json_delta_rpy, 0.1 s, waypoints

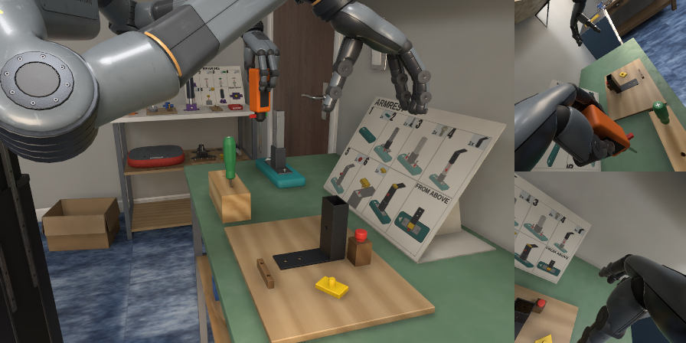R 589 -147 322, 0 0 -100, 100 0 0, 96, tips 17 -13 122, 29 106 124, 6 107 125, -18 107 121. L 449 281 308, 0 -2 -100, -51 86 -2, 35, tips 17 -21 123, 26 -73 125, 6 -73 125, -14 -43 57. Camera 405 -678 400, 4 95 -32, 100 -4 -1

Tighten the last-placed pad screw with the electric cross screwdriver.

{"right": {"position": {"x": -0.9, "y": -0.1, "z": 0.5}, "rotation": {"roll": 0.1, "pitch": 0.0, "yaw": 0.0}}, "left": {"position": {"x": 52.6, "y": 43.7, "z": -4.2}, "rotation": {"roll": -0.2, "pitch": -0.1, "yaw": 11.4}, "grip": 0.23, "thumb": {"thumb_x": 4.3, "thumb_y": -36.5, "thumb_z": -13.8}, "index": {"index_x": -1.0, "index_y": 19.2, "index_z": -5.1}, "middle": {"middle_x": 0.0, "middle_y": 18.4, "middle_z": -6.5}, "ring": {"ring_x": 0.3, "ring_y": 1.6, "ring_z": 1.6}}}
